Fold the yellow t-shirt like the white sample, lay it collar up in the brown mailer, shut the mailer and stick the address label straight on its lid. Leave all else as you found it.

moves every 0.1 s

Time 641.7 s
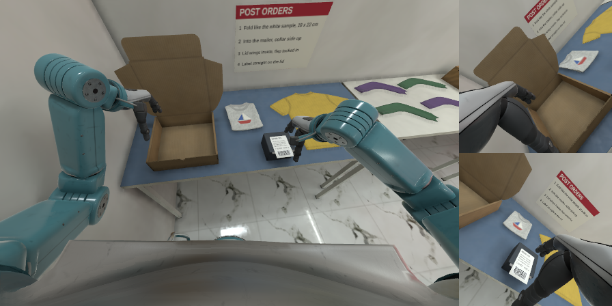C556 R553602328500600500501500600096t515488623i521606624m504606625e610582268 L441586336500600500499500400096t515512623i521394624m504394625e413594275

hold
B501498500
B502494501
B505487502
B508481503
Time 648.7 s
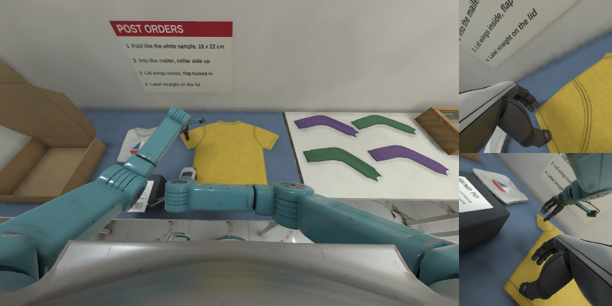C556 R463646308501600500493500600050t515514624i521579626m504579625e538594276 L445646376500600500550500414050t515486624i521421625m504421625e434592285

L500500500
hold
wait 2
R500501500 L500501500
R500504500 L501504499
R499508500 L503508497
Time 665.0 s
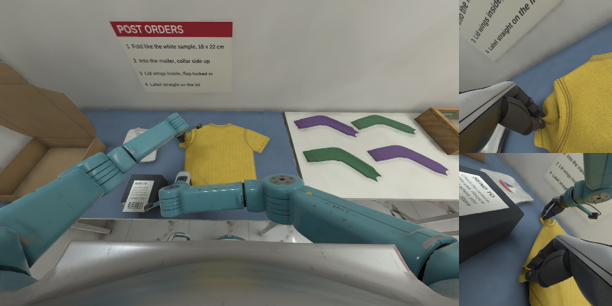C556 R458651307500600500492500600000t515538624i521551626m505551625e532590278 L441651373499600500553500415000t513464625i521452625m503451625e421585289

Rt500474500i500529500m499527500 Lt502525500i500469501m500472501
Rt500470500i499526499m500523500 Lt503529500i499472500m501477500
Rt500481500i499524497m500514500 Lt501520499i500480498m501484499
Rt500493500i499513498 Lt500506499i500492499
Ri500503500
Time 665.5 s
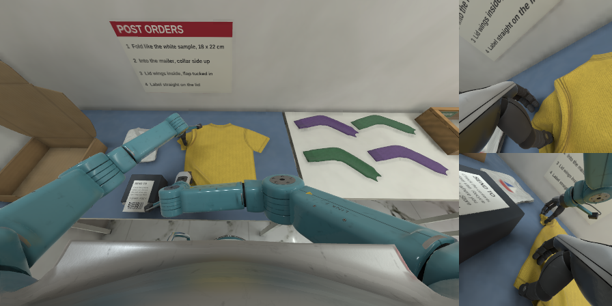C556 R458652306500600500492500600057t515511624i521585624m504580625e532590278 L441652373499600500553500415055t515489624i521419625m504420625e421585289

Rt500501500i500497501
Ri500495501
hold
R500501500 L500501500
R500502500 L500502500
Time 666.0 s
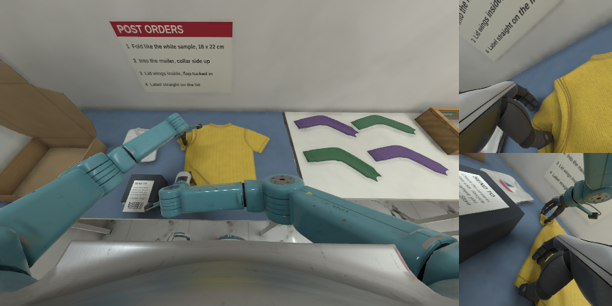C556 R458652307500600500492500600054t515512624i521581625m504581625e532590278 L441652373499600500553500415055t515488624i521418625m505418625e421585289

R500502500 L500502500
R500502500 L500502500
hold
R500502500 Lt500499501
Ri501500500
L500502500
R500501500
Rm500501500 L500502500t501499500
hold
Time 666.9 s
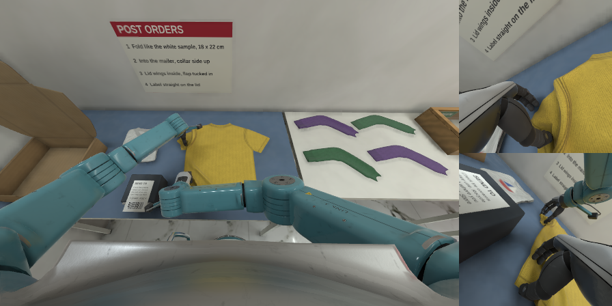C556 R458652307500600501492499600054t515512624i521581625m504581625e532590278 L441652373499600500553500415054t515488625i521418625m505418625e421585289

hold
L500501500
R500502500
hold
Rm500502501 L500502500
R500501500i500500501
hold
Ri499500500
R500502501
Lt502499500
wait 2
R500496500 L500496500
R501490500e502502500 L500490500
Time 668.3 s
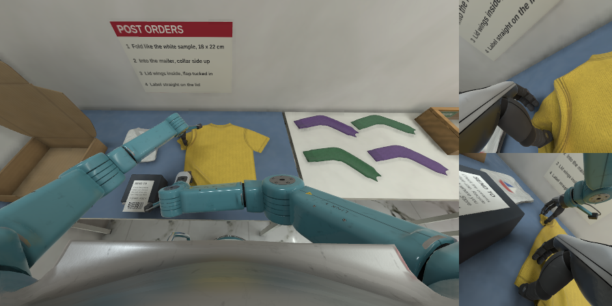C556 R458651307500600500492500600055t515512624i521581625m504582626e532590278 L441651373499600500553500415054t516487625i521418625m505418625e421585289

R500486501i501500500m501500500e503503499 L499486500t500500499
R500487500m500499500e502503499 L499486500t499500500
R500492500 L500491500t499501500
hold
hold
hold
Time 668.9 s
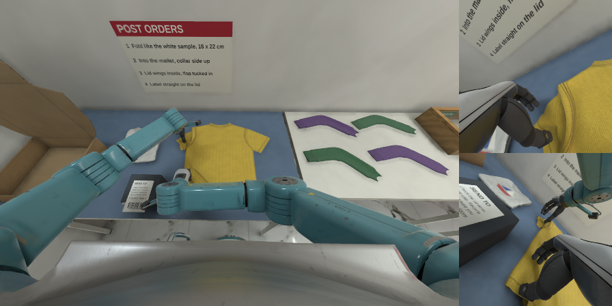C556 R458646307500600500492500600054t515512624i521581625m504582626e533590278 L441646373499600500553500415054t516488624i521418625m505418625e419584289

R501498497500495500500t500506500i500494500m500494500 L501498498500507500500t499494500i500506500m500505500
R503497494500490500500t500511500i500489500m500488500 L502497496500515500500t499489500i500511500m500511500
R504497493500488500500t500512500i500488500m500487500e515505502 L501497495500518500500t500488500i500512500m500512500
R504497494500487500500t500501500i500499500m500499499e515507499 L502497495500519500500t500499500i500501500m500501500
R504497494500487500500t500509499i499494499m500497499e515505500 L503497495500519499500t501491498i500505499m500502499
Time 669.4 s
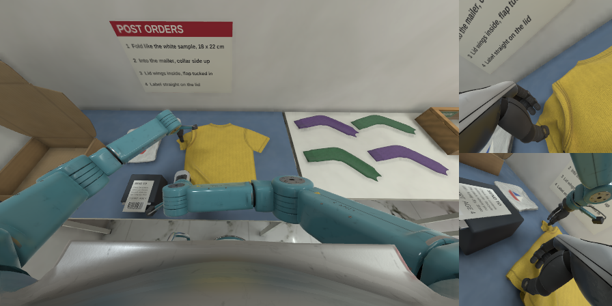C556 R459645304500600500476500597033t515522624i521571626m504570626e539592279 L442645371499600500532501405034t515478624i521429625m505429625e412583286

R504497493500487500500t499500500i500497500m500497500e514502504 L503497495500518499500t500499500i500502500m500502500
R504497493500488500500t500503500 L502497495500518500500t500497500i500504500
R503497494500488500500t500506499i500496499m500498499 L502497495500518500500t500499501i500502501m500504501
R503497494500487500500t502519495i499488497m500495498 L502496495500518500500t501491498i500506499m500502499
R504497494500487500500t500501500i500498500m500499500e513501503 L502496495499518500500t502478494i499514496m500507498
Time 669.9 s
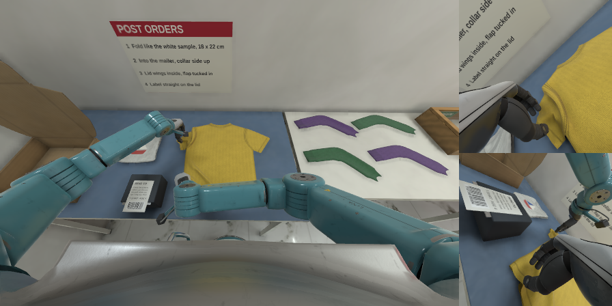C556 R461643301500600501455499589020t515531623i521564624m504567624e546593282 L443643368499600501499501400026t516473624i521433625m505432625e404581283

R504497494499488500500t501506499i500496500m500497500e513505499 L502497495499518499500t500498500i500502500m500501500
R504497493499488500500t499490503i500507502m500502501e512503499 L502497495500518499500t499507502i500496501
R504497494500487500500i500505501 L502497495500518500500
R503496494500487500500 L502496495500518500500
R504497494500488500500 L502497495500519500500
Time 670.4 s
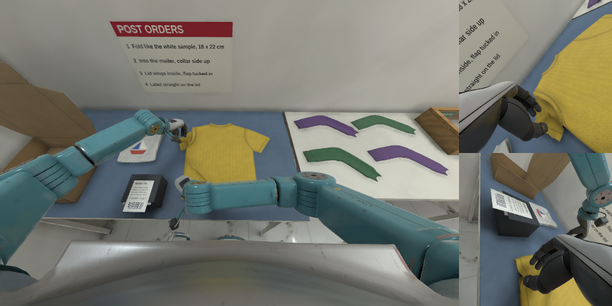C556 R463642298500600500435500576025t515527625i521567625m504567625e553593283 L444641366500600500466500406025t515473624i521434625m505433625e399577283

R503497493500488500500t500499500 L502497494499519500500
R504497493500487500500 L502497495499518500500
R504497494500487500500 L502497495500518500500
R504497494500488500500 L502497495500519500500
R503497494500488500500 L502496495500519500500
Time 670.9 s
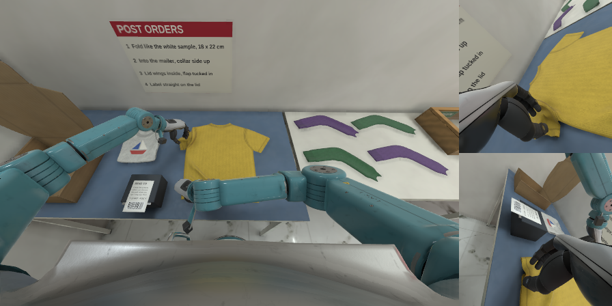C556 R465640294500600501420499560026t515526625i521567626m504567625e558590286 L445640363500600500437500422025t515474624i521433625m505433625e397574283

R503497493499487499500 L502496495500518500500
R504497493499487499500 L502497494500518500500
R504496494500488500500 L503497495499519500500
R504496494500488500500 L503497495500519500500
R504497494500487500500e506489510 L503497495500519499500
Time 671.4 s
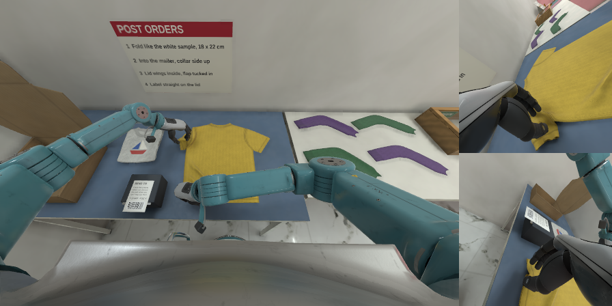C556 R467638291500600501408500540026t515526625i521567626m504567625e562586290 L447638360500600500415500448025t515474624i521433625m505433625e399573286

R503497493500487500500e505488510 L502497495500518500500
R503497494499488500500 L502496495500518500500
R504496494499488500500 L502496495500518500500
R504497494500487500500 L502497495500518500500
R503497494500487500500 L503497495500518500500
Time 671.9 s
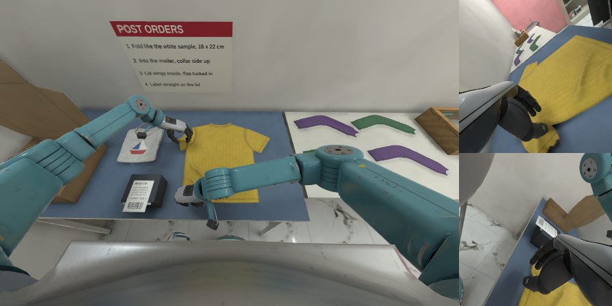C556 R469636287500600500402500518026t515526625i521567626m504567625e564581294 L448636357500600500402500478025t515474624i521433625m505433625e404573289

R503497493500488500500 L502497495499519500500
R503497494500489500500 L502497495499517501500
R503498497500492500500 L502498497500511500500
R501499499
hold
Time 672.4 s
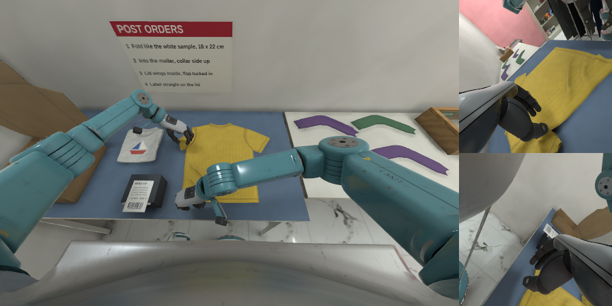C556 R470635285500600501400500501026t515526625i521567626m504567625e565577296 L449635355501600500400501502025t515474624i521433625m505433625e409571293

hold
B503503500
B513510500
B526519500
B535525500
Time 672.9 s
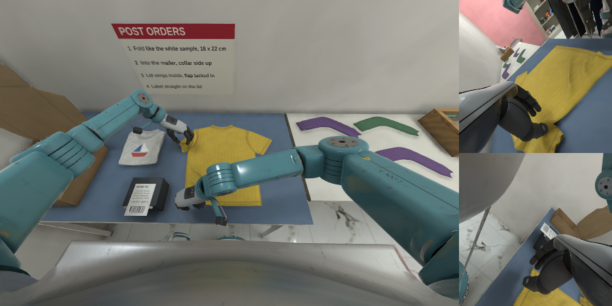C556 R470635285500600501400500502026t515526625i521567626m504567625e564577298 L449635356500600500400500502025t515474624i521433625m505433625e408571294

B535525500
B528520500
B515511500
hold
L501498498
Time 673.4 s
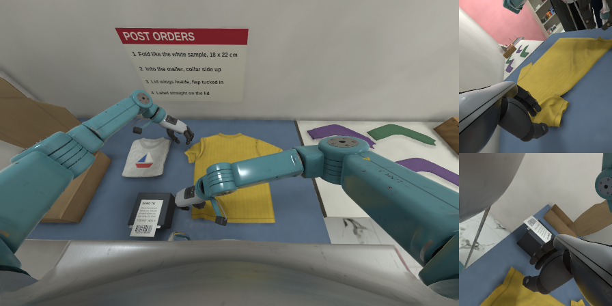C556 R470635285500600500400500502026t515526625i521567626m504567625e565577296 L449635355501600500400501502025t515474624i521433625m505433625e409571292

hold
hold
hold
hold
R500501499 L501501499
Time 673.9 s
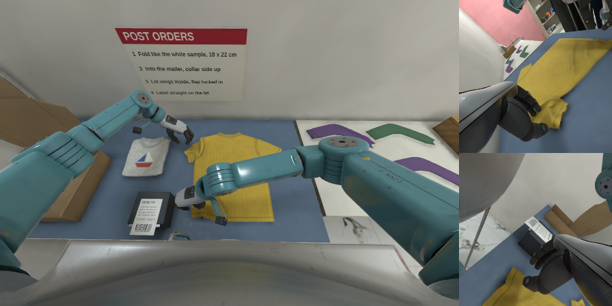C556 R470635285500600500400500502026t515526625i521567626m504567625e565577297 L449635355500600500400500502025t515474624i521433625m505433625e409571293

R500508498 L504508499
R500515497 L507515499
R500518496 L509519499
R500519495 L510519499
R500519496 L510519499
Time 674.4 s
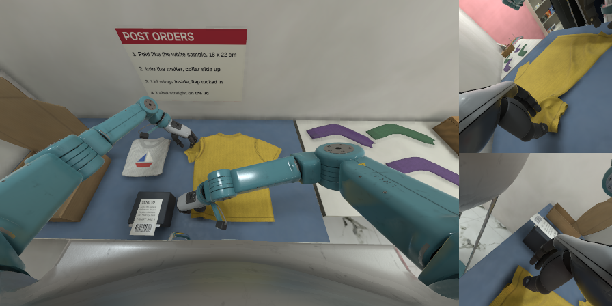C556 R470642283500600500400500502026t515526625i521567626m504567625e565581294 L452642355500600500400501502025t515474624i521433625m505433625e413574293

R500517496 L509518499
R500511498 L505511499
R500504499
L500500500
hold
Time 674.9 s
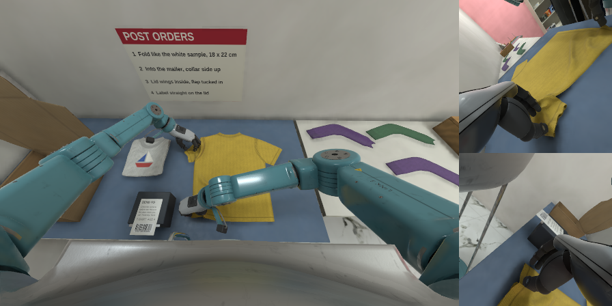C556 R470647282500600501400500502026t515526625i521567626m504567625e564583292 L455647355501600500400501502025t515474624i521433625m505433625e417576294

L500500500500500501500
hold
hold
R500502500 L500502501
R500506502 L500506501
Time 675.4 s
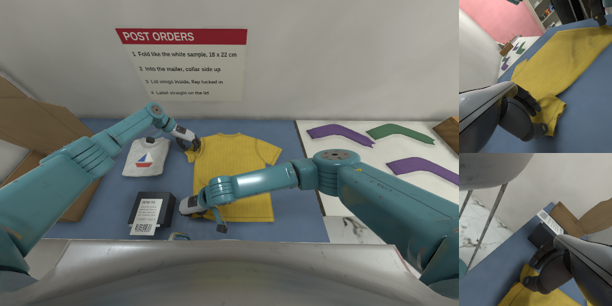C556 R470648282500600501400500502026t515526625i521567626m504567625e564583292 L454648355500600500400500502025t515474624i521433625m505433625e417576294

R499510503 L500509500
R499511503 L500511500
R499509502 L500509500
R500505501 L501506500
R500504500 L500504500
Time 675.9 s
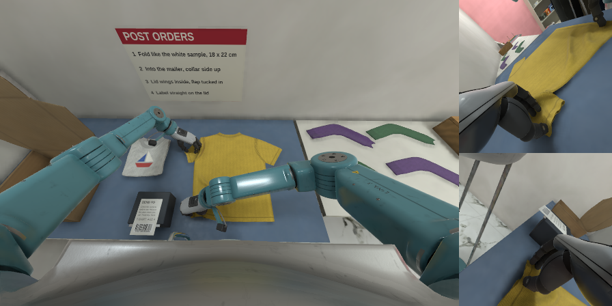C556 R470652284500600500400500502026t515526625i521567626m504567625e563585291 L455652355500600500400500502026t515474624i521433625m505433625e421577295

R500504500 L500504500
hold
hold
L500503499
Lt499499500m499499500
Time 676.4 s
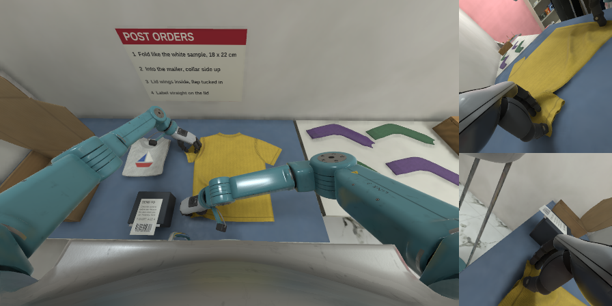C556 R469652284500600501400500502026t515526624i521567625m504567625e563585291 L455652355499600500400499502026t516474624i521433625m505433625e421577295

Rt501501500
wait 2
R501503500t501506500i500495500m500496500 Lt500494500i500504500m500505500
R502503500
Ri500494500m500495500 L501503499i500504500
R502503500499500500500t500505500i500494500m500495500 L502503499t500494499i500504500m500505500
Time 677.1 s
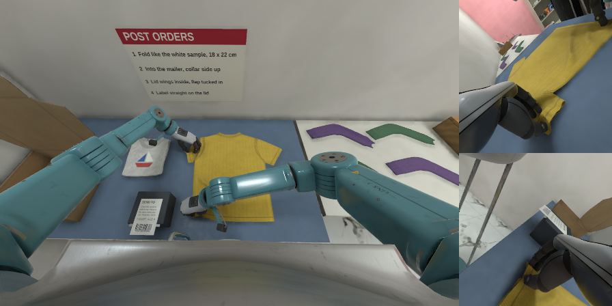C556 R470652283500600500400500501017t515530625i521562626m504562625e563585291 L455652355499600500400499502018t515470625i521437625m504437625e421577295

R503503500t500505500i500494500m500495500 L502503499t500494499i500504500m500505500
Rt500505500i500494500m500495500 L502503499t500495500i500504500m500505500
R503503501t501506500i500494500m500495500 L502503499t500496500i500504500m500505500
Rt501506500i500494500m500495500 L502503499t500496500i500504500m500505500
R503503501t501506499i500493499m500495500 L502503499t500495500i500505500m500505500
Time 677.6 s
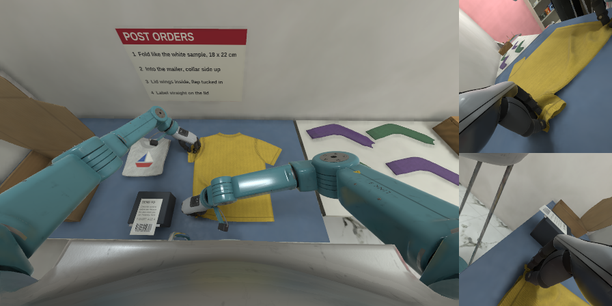C556 R471652284500600500400500502004t515536625i521554626m504555625e564585291 L456652355499600500400499501006t515465625i521443625m504445625e421577295

Rt500507499i500493498m500495500 L502503499t500495500i500505500m500505500
R502504500t500507499i500494498m500495500 L502504499t500495500i500505500m500505500
Rt500502499m500494499 Lt500494500i500505500m500506500
R502503500t501504499i500498499m500498499 Lt500498499i500506499m500506499
Rt502518494i499490496m501494497 L500503499t500496499m501503499
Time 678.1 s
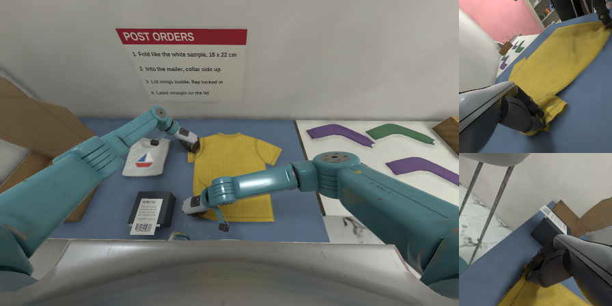C556 R471652283500600500400500501001t515536625i522552626m504552626e565585291 L456651355500600500400499501000t515464626i521449626m503451626e422577295

Rt504531487i498482491m501491494 Lt502481494i499511496m501506497
R501504501t505539480i497475487m501487492 Lt503468487i498518492m501510495
Ri497475487 Lt505459479i497524487m501513492
Lt505459479i497525486
hold
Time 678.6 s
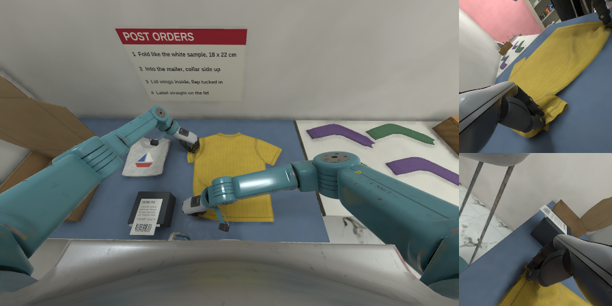C556 R471652283500600500400500501000t514538625i521551626m503552625e565585291 L456651355499600500400499501000t516462625i522449626m504452625e421577295

Li497526487m501512493
hold
hold
hold
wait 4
R501501500500500502500 L500498499501500499500
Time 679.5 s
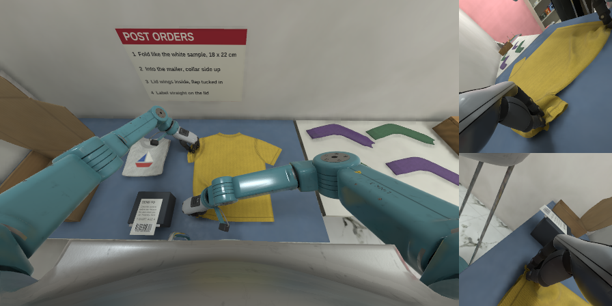C556 R471652283500600500400500501000t514538625i521551626m503552626e565585291 L456651355500600500400500501000t516462625i521449626m505453625e421577295

R502498500501500503500 L500492499502500499500
R502496500501500504500 L500488499502500500500
R502495499500500504500 L501487499502500500500
R502495499500500504500 L502487500502500499500
R502494500500500504500 L502487501502500499500
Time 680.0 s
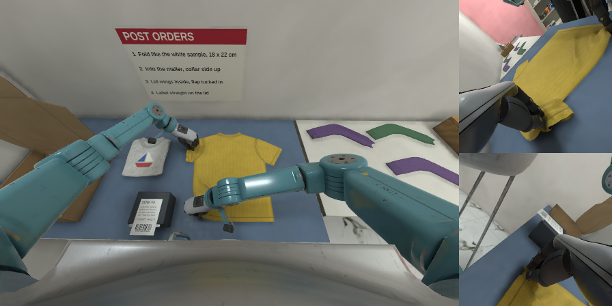C556 R472650283493600501400493501000t514538625i521551626m503552626e569585290 L457645355501600504400501501000t516462625i521449626m505453625e414577292

R503494500500500505500 L505487501503500501500
R504494500500500506500 L508487501503500502500
R506495499500500506500 L514486500503500502500
R507495499500500506500 L517486501503500502500
R508495499500500506500 L521487501503500502500
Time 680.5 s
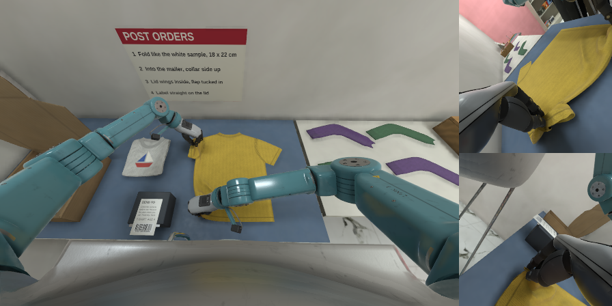C556 R475646283482598501402482502000t514538625i521551626m503552626e576586288 L463638356497599510400497501000t516462625i521449626m505453625e411575292

R509495500500500506500 L523489501503500502500
R509496500500500506500 L524492500503500502500
R509498500500500506500 L524494500503500502500
R509500499500500507500 L525498500503499503500
R509502500500500507500 L525501501503499503500e512498506
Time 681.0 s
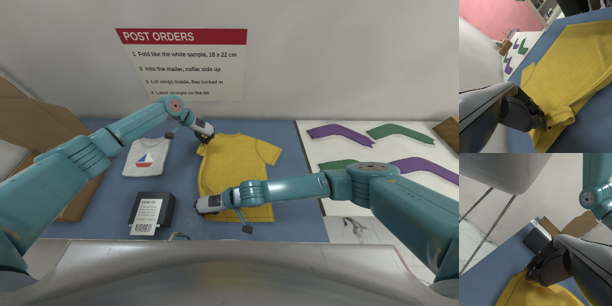C556 R479645283471596501404471501000t514538625i521551626m503552626e584586285 L476635356492599515400492500000t516462625i521449626m505453625e415575294

R510502500500500508500 L526504500504499503500e513499506
R510502500500500508500 L526505500504499503500
R511503500500500508500 L527507499504500503500
R511504500500500507500 L526507500504500504500
R510503500500500507500 L525508500504499504500
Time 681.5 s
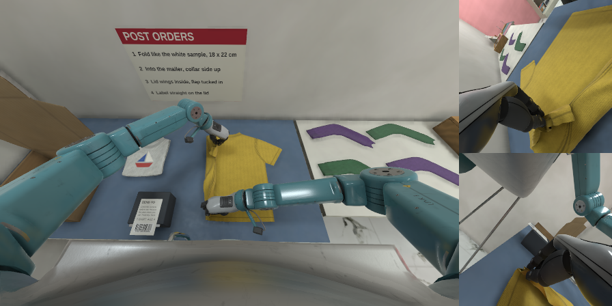C556 R484646283458591501409458501000t514538625i521551626m503552626e592586282 L489638356486597522401486499000t516462625i521449626m505453625e424575297

R509503500500500508500 L523507500504499503500
R509503499500500507500 L520508499503499503500
R508503500500500505500 L518508499502499502500
R507503500500500503500 L517508500502500502500
R507503500500500503500 L515508500502500502500
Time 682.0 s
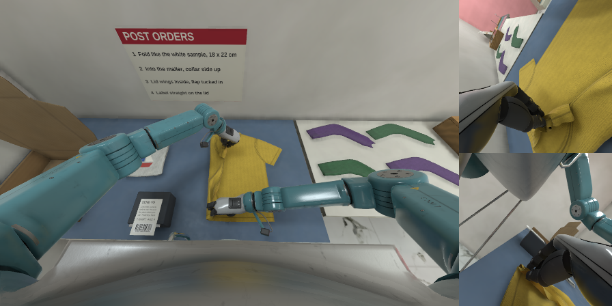C556 R488647282449586501414449501000t514538625i521551626m503552626e596585280 L499642356481595526402481497000t516462625i521449626m505453625e433576298

R506504500500500504500 L515508499502499502500
R506504500500500504500 L515509499502499502500
R506504500500500504500 L513510500502499503500
R506504500500500504500 L512510499502499503500
R505504500500500503500 L511510499502500502500
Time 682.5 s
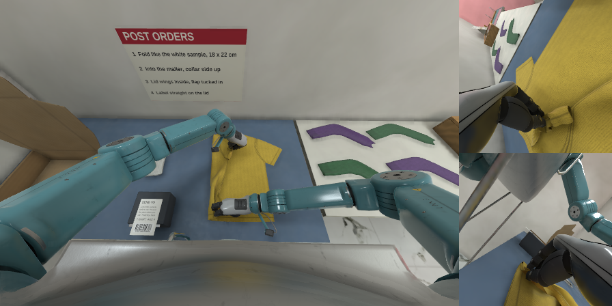C556 R490649282443582501418443501000t514538625i521551626m503552626e597585279 L506647356476593529403477494000t516462625i521449626m505453625e442577297

R504504499500500503500 L509509499502500502500
R502503500 L505506500
hold
R500500500
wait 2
Rt505534483i498479489m502489494 Lt504464482i497522489m501509494
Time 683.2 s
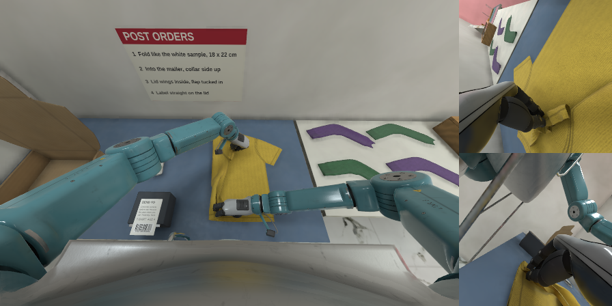C556 R491650282441581501419441501000t514538625i521551626m503552626e597585278 L508649356475592530403476494000t516462625i521449626m505453625e446578297

Rt503516493i499493496m501500498 Lt502482492i499507496m500497498
Rt501495498i500510499m500511499 L500500501t500504498i500489500m500489499
Rt501487500i500518501m499513499 Lt499513499i499483500m500480501
Rt501484500i500518500m499515500 L501500500t499516500i499482500m501480501
Rt500488501i500511500m500509501 Li500489500m501487501
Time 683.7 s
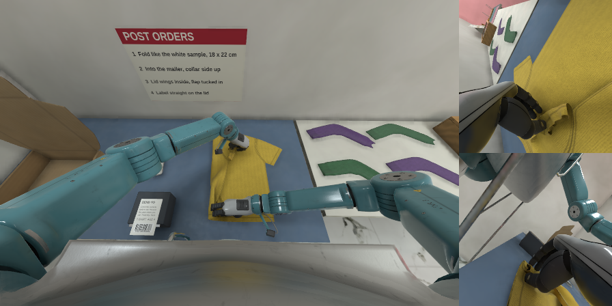C556 R491650282441581501419441501020t515531624i521567626m504565625e597585278 L508649356475592530403476494021t515471624i521434626m503435625e446578297

Ri500502500m500503501 Lt500505500i500497499m501496500
Rt500493501i500499500 Lt501500500
R501501500t500493501m500499500 Li500501500
R502500500t500492502 L501500501t500499500i500501500
R502500500 L501499501
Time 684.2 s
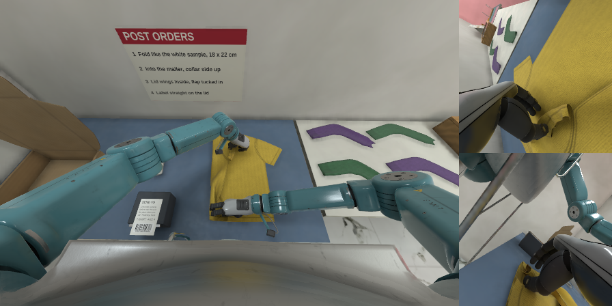C556 R491649282441581501419441501027t515526624i521568625m504568625e598585278 L508649356475592530403476494028t515475624i521431625m504431625e446578297

R502499500t500493502 L502499500
R502499500t500493501 L502499500
R503498500 L502499500
R503498500 L502499500
R503497500 L502499500
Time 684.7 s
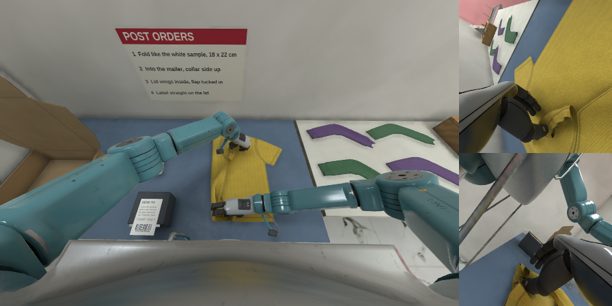C556 R493648282442581501419441501032t515521625i521568625m504568625e599584278 L509648356475592530403476494028t515475624i521432625m504431625e447578297

R503495500500500499500t500498501 L503497500500500499500
R504493500500500497500t500501500 L503495499500501497500
R506492500500500494500t500504500 L503493498500501495500
R508490500500500493500t500505499 L504490498500502494500
R511488500500500494500 L506487497500502494500
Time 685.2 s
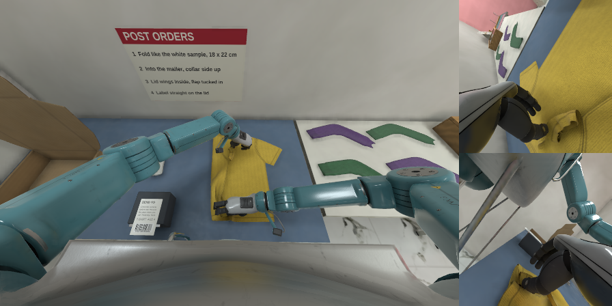C556 R496644282448586501414448501030t515524625i521568625m504568625e603580279 L512645356483594531402483496028t515475624i521432625m504431625e445578297

R513486500500500494500 L507485497500502495500
R514486500500500493500 L507483496500502495500e491496503
R514485499500500493500 L507481497500501494500e490495503
R511488499500500495500 L505486497500501495500
R506494500 L503493498
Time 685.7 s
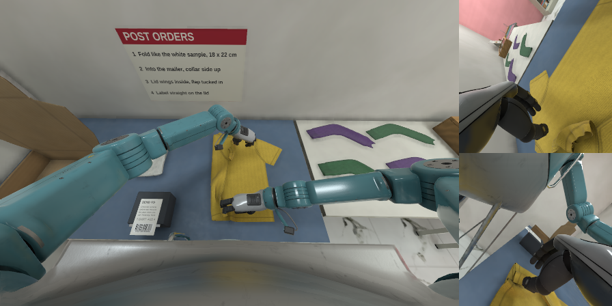C556 R503637282458591502409458502029t515525624i521568625m504568625e609572279 L515637354492595531400492499028t515475624i521432625m504431625e440577298

hold
hold
hold
R515497506500500498500 L498497487498500499500
R530494512499501496500t500508498i500495499m500497499 L497494474497500499500t501492498i500505499m500502499
R536492516499502495500t500502500i500498500m500498500 L496493469496501498500t500499500i500501500m500502500
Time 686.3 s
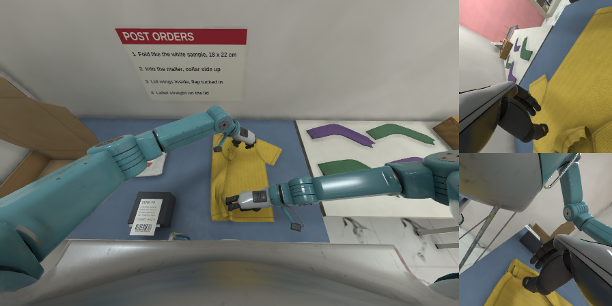C556 R509636285460592501408460502027t515526624i521568625m504568625e612565281 L515635349493595529400493499026t515474624i521433625m504432625e436578297

R534494517499502495500t500505499i500497499m500498499 L497494469496501498500t500495499i500503499
R533495519499502494500t501513497i500491498m500495499 L498495470495500498500t501485496i500509498m500505499
R532496520499502494500t500501500i500499500m500499500 L499496470495500498500t500501500i500499500m499500500
R531496521500502495500t501507498i500495499m500497499 L499496471496501498500t501493498i500505499m500503499
R529497521500501495500t499492502i500505501m500502501 L500497471496501499500t499509503i500495502m500498501
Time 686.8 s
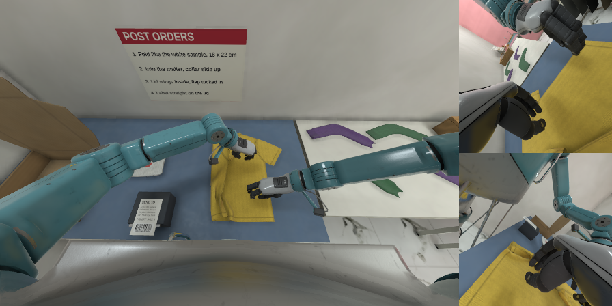C556 R527634295469595502405469506014t516534623i521562624m504564624e615546284 L514633332497597522400497500015t516466622i521437624m504435624e427581294

R526498522499501494500e496473507 L501497472495501499500t500498500i500502500m500502500
R524498524499502494500i500504501e499482502 L501498473495500498500t501492498i500506499m500504499
R522499526499502494500e501490499 L501499474496500498500t500504501i500498500m500500501
R520499527499502494500e500492500 L503499474496501498500i500496501m500498501
R518500529499503495500e497493503 L505501473496501499500
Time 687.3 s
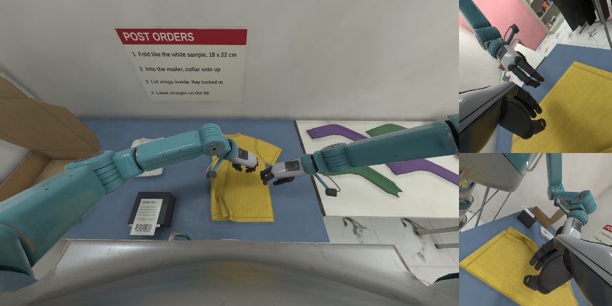C556 R540633308479598501403478509022t515528624i521565625m504565625e614537286 L515632318500599515400500501016t516468623i521437625m504436625e423584290

R517501531499503495500e494494506 L507502473496500500500
R517502536500503495500 L511502473497500500500
R516502539500504495500 L515503472497500500500
R516503540499504495500e488501510 L518504472497500500500
R516504541499504495500e490508508 L520505472496500500500
